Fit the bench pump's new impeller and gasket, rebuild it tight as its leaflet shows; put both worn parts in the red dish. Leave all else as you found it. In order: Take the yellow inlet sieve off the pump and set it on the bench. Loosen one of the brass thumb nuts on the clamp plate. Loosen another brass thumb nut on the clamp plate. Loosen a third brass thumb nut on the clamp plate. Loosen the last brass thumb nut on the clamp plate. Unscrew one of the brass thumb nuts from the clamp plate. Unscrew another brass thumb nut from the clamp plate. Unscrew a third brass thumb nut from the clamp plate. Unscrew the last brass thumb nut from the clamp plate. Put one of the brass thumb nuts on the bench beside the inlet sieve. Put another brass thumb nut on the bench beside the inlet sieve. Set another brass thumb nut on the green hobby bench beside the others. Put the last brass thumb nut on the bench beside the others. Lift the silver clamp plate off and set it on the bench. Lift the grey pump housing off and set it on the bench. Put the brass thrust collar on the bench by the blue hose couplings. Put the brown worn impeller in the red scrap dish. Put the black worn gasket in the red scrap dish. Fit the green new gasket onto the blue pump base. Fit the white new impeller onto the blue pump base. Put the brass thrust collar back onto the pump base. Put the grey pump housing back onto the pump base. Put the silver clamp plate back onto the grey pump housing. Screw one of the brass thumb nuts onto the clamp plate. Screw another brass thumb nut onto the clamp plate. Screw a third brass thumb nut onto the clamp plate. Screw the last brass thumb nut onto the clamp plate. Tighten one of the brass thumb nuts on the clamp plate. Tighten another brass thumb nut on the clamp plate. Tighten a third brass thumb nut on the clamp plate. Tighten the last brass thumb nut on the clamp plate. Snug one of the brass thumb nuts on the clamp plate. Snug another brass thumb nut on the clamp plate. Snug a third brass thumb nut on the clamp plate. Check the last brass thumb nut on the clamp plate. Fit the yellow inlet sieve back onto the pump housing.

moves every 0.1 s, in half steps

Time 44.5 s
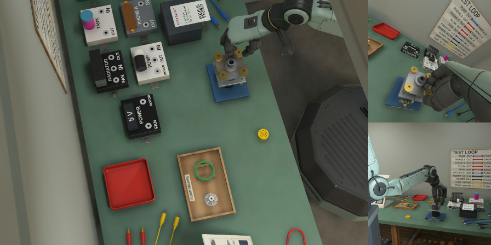C570 R539864437500600500401500511015t520539649i533573650m507573650r487551567e654813418

Ri500501500m500501500
Rt500500499
Rt500498500i499503500m500503500
Rt500493500i499507500m500507500r500499504
Rt500491501i499510500m501509500r500498506
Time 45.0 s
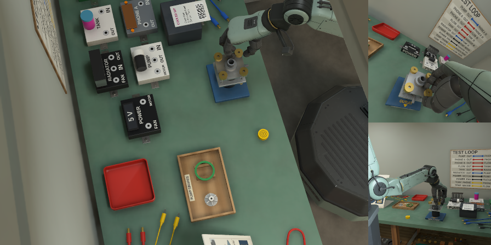C570 R540865437500600500401500511024t520535648i532578650m507578650r487551569e654813418

Rt500494500i499509500m501507500r500499506
R502496500t499499500i499505500m501501500r500499507
R502480500i499501500r500499506
R500462500500502500500i500497500r500499505
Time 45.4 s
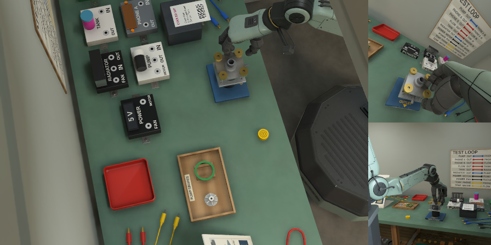C570 R540861437500600500401500511032t519531649i530584650m508581650r487549578e654813418

R498452498500506500500
R493448491500514500500i500497500
R483456476498530500500r500500501
R472468461498544498500
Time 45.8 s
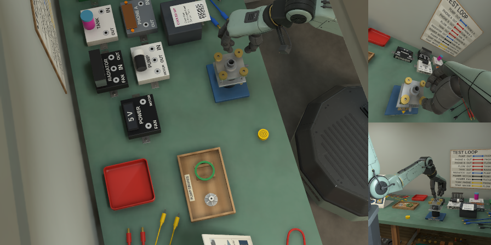C570 R537851433499600499404500528030t519532649i531581650m508581650r487549579e652812417

R465482452500548498500
R462496447502548500500
R466510448502548500500
R471522454500548500500
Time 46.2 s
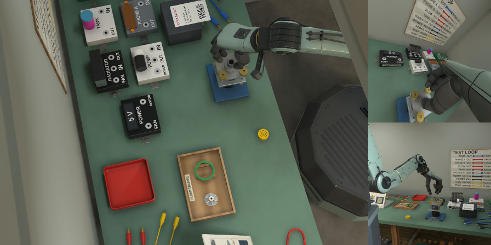C570 R530851422500600500421500562030t519532649i531581650m508581650r487549580e642810412

R478530465500540500500
R488530482500524500500
R495524495500510500500
hold
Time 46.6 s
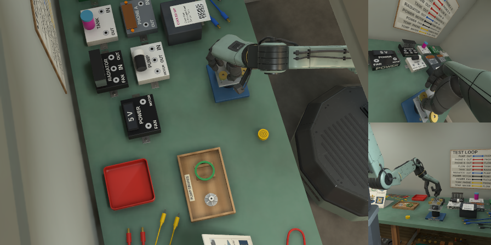C570 R527858418500600500432500574030t519532649i531581650m508581650r487549580e636808409

R502502500
hold
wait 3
R500500500
hold
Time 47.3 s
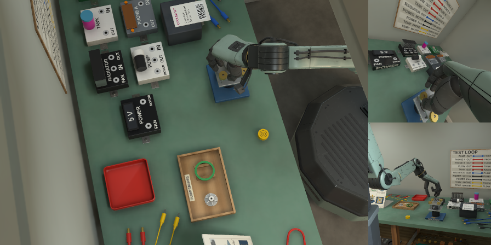C570 R527858418500600500432500573030t519532649i531581650m508581650r487549580e636808409

hold
R500516500
R500534502
R500534502
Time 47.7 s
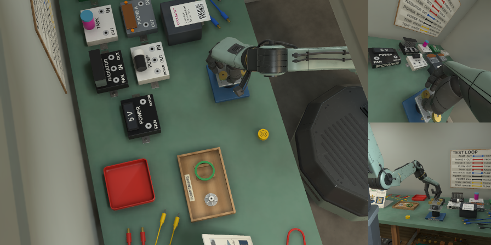C570 R527862419500600500432500573030t519532649i531581650m508581650r487549580e636808409

R500524500
R500512500
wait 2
Rt500501500i500499500m500498500
Rt500505500i500496500m500495500
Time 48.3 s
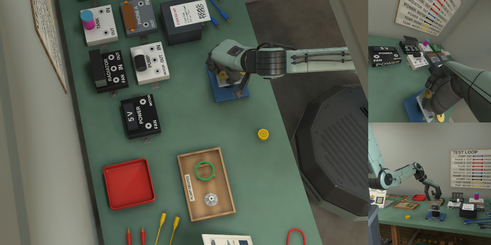C570 R527864419500600500432500573030t519532649i531580650m508581650r487549580e637808409

hold
Rt500504500i500496500m500495500
Rt500504500i500496500m500495500
Rt500504500i500496500m500495500
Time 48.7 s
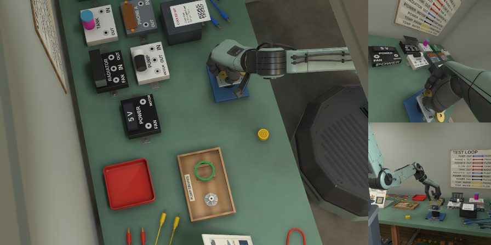C570 R527864419500600500432500573020t519536649i531576650m508575650r487549580e637808409

Rt500499500i500496500m500500499
Ri500496500m500500499
Rt500503499i500501500m500498499
Rt501518495i499494497m499491497r500500498
Rt503529490i498488495m499486494r500500496
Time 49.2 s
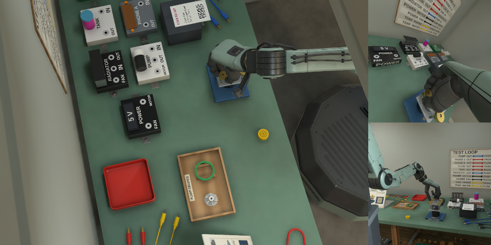C570 R527864419500600500432500573017t519538648i531573650m508574650r487549579e637808409

Rt503529490i498487495m499485494
R500500500t503528490i498487496r500500496
Rr500500497
Rt503532487i497485495m499484493r500500497
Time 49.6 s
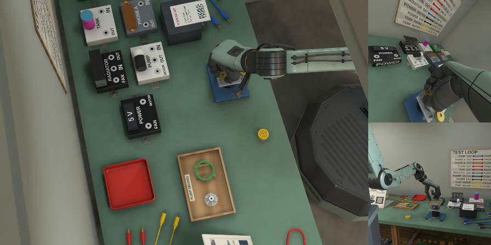C570 R527865419500600500432500573014t520539648i531572649m508572649r487549575e637808409

Rt503536485i497483494m499482492r500501497
Rt504538483i497482493m499482491r500501497
Rr500501497
R500500500498498500500r500501497
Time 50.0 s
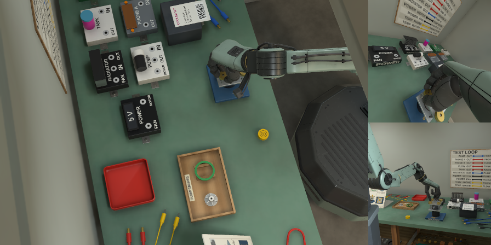C570 R527865419500600500432500573012t520540648i532571649m507572649r487550571e637808409

R498500500500484500500r500501497
R498500500500468500500
R498500500500458500500
R498500500500452502500
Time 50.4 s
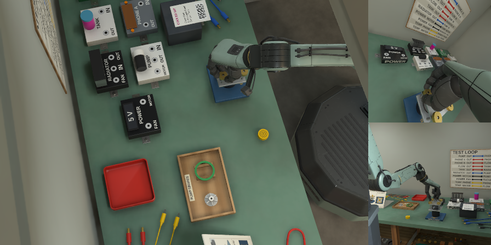C570 R527865419500600500419500558012t524540648i532572650m507570649r487551568e640809411

R498500498500450502500t498537483i496481492m500485493r500501500
R496500498500452500500
R496500498498456500500t494537483i496479491m500486493
R498500498498462500500
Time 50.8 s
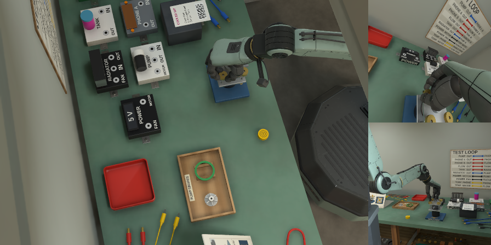C570 R527865419500600500404500526010t528541648i531571649m507570649r487552568e643810414

R500500500500478502500t492536483i496483493
R500500500500492502500
Rt490536483
hold
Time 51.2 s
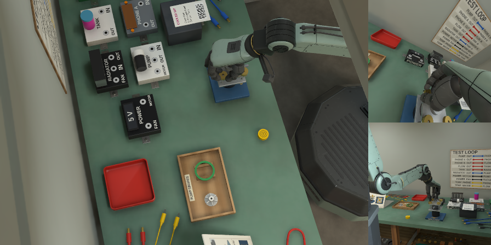C570 R527865419499600500401499517010t528541648i531571649m507570649r487552568e644810415

Rt493527489i498487495m500489494
R500500498t497510497i499495498m500496498
Rt500499500i500501500m501500500
Rm500501500
Rt499499500
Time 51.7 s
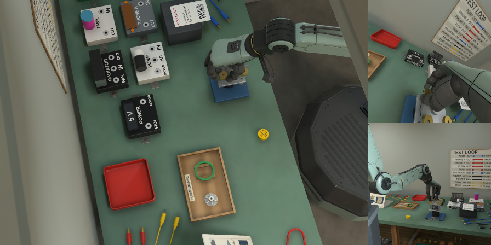C570 R527865419499600500401499517015t529539648i531573649m507571649r487552568e644810415

Ri499500500m500501500
Rt499498500i500503500m500503500
Rt496493500i500508500m501508500r500499503
Rt493491500i500510500m501510500r500497507
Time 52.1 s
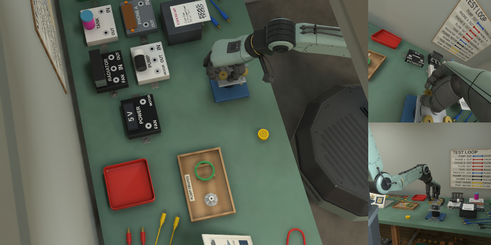C570 R527865419499600500401499516024t526535648i531578649m507577649r487551569e644810415

Rt493494500i500506500m502508500r500497508
R500500500500502500500t495497500i500501500m501503500r500498508
R500496500500514500500t498500500
R500490500500528500500t498500501m500499501r500500503
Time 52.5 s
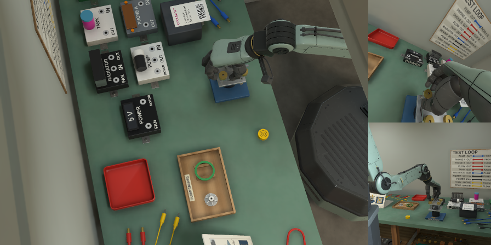C570 R527864419499600500403500524032t520530648i531581649m508582649r487548578e644810414

R500486500500542500500i500500501
R500486500500552498500t499501500r500500501
R498484500500560498500
R498482500500564500500
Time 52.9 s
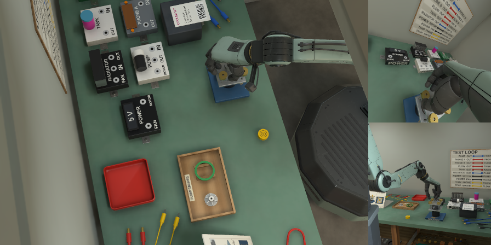C570 R527861419500600499421500561031t519531649i531582650m508581650r487548579e641809411

R498482500502560500500
R500484498502554498500
R500486498500542498500
R500492500500528498500
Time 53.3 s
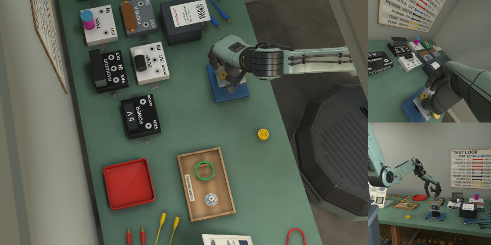C570 R527857419499600499448500586031t519531649i531582650m508581650r487548579e633806408

R500496500500514498500
hold
hold
hold
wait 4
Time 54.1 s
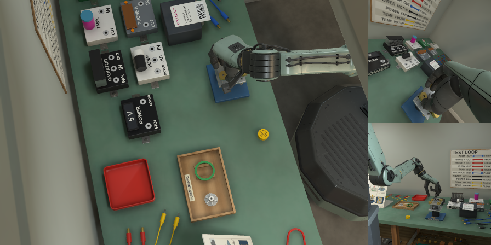C570 R527857418500600500452500587031t519531649i531582650m508581650r487548579e631805407

R500520500500502500500
R500536500
R500536500502500500500
R500526500
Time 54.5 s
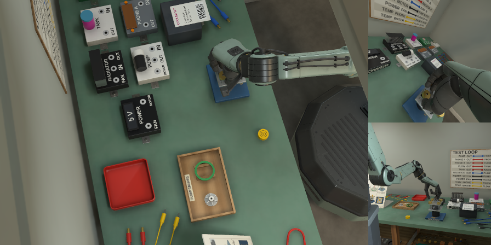C570 R527863419500600500452500588031t519531649i531582650m508581650r487548579e630805407

R502514500500500500500
hold
hold
Rt500503500i500495500m500496500
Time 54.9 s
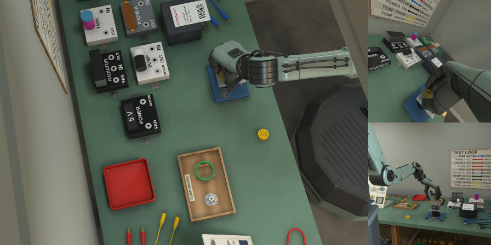C570 R527865419500600500452500588031t519531649i531582650m508581650r487548579e631805407

Rt500505500i500494500m500495500
Ri500493500m500495500
Rt500504500i500493500m500495500
Rt500504500i500493500m500495500
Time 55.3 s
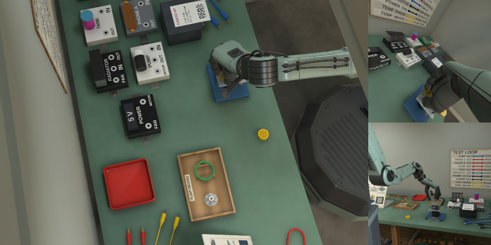C570 R527865419500600500452500588020t519536649i531575651m508576650r487548579e631805407

Rt500504500i500498499m500495500
Rt500499500m500498500
Rt501515496i498490497m500493497r500500499
Rt503530488i497482494m499487493r500500497
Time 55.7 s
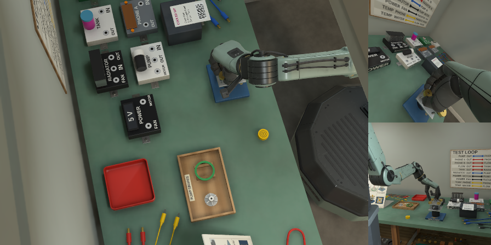C570 R527865419500600500452500588016t519537649i531573650m508573650r487548579e631805407

Rt505541481i496476491m498481490r500500496
Rt505534486i496481493m499484493
Rt504527490i496484494m500487494r500500497
Rt505530487i496483493m500485493r500500497
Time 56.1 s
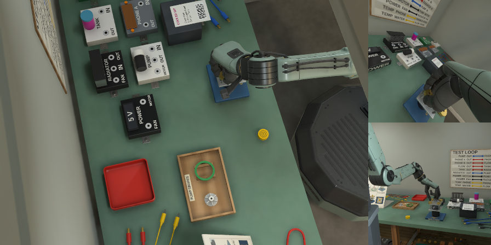C570 R527865418500600500452500588012t518540648i531571650m508572649r487548575e631805407

Rt506534485i496480492m499483492r500500497
R500500500500484500500t507538482i496479491m499481490r500501497
R500500502500458500500r500501497
R502498502500454500500m500482491r500501497
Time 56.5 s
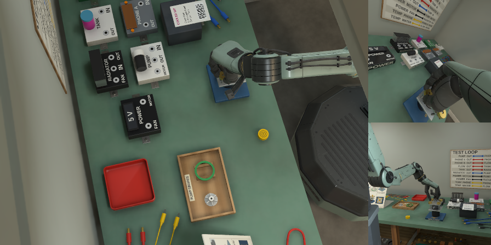C570 R527865418500600500439500580011t521540648i532570650m507571649r487549571e634807408

R500498502500476500500t504537483r500501497
Rt501537483i495477490m500484492
hold
Rr500502499
